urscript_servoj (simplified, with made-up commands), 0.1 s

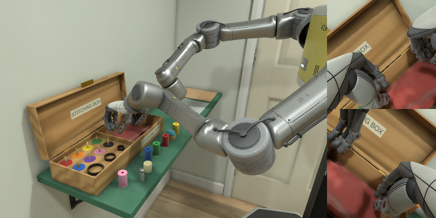R joints 81 25 -95 75 -153 66 -75, 754 -30 38, 32 -5 -95, 93 -16 32, 4, tips 17 41 134, 25 61 136, 6 61 136, -11 62 132. L joints 45 32 -47 86 31 -48 29, 782 108 75, 21 -11 -97, -86 45 -24, 13, tips 16 -36 134, 25 -65 136, 6 -65 135, -11 -66 131. Torso joints 740. Base. Camera 490 875 498, 14 -91 -39, -99 -17 3
right: servoj([1.4098, 0.4309, -1.6656, 1.3100, -2.6632, 1.1473, -1.3146])
right: rq_move(245)
right: set_thumb([0.017, 0.041, 0.134])
right: set_index([0.025, 0.061, 0.136])
right: set_middle([0.006, 0.061, 0.136])
right: set_ring([-0.011, 0.062, 0.132])
left: servoj([0.7804, 0.5505, -0.8157, 1.5023, 0.5418, -0.8420, 0.5046])
left: rq_move(222)
left: set_thumb([0.016, -0.036, 0.134])
left: set_index([0.025, -0.065, 0.136])
left: set_middle([0.006, -0.065, 0.135])
left: set_ring([-0.011, -0.066, 0.131])
set_torso([0.740])
set_base([0.000, 0.000, 0.0000])

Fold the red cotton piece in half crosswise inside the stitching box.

right: servoj([1.4062, 0.4072, -1.6655, 1.3076, -2.6656, 1.2014, -1.2881])
right: rq_move(244)
right: set_thumb([0.016, 0.040, 0.134])
right: set_middle([0.007, 0.061, 0.136])
right: set_ring([-0.011, 0.063, 0.132])
left: servoj([0.8003, 0.5864, -0.8131, 1.5650, 0.5999, -0.9174, 0.5057])
left: rq_move(210)
left: set_thumb([0.016, -0.033, 0.134])
left: set_index([0.025, -0.068, 0.136])
left: set_middle([0.006, -0.068, 0.135])
left: set_ring([-0.011, -0.068, 0.131])
set_base([0.000, 0.000, 0.0001])
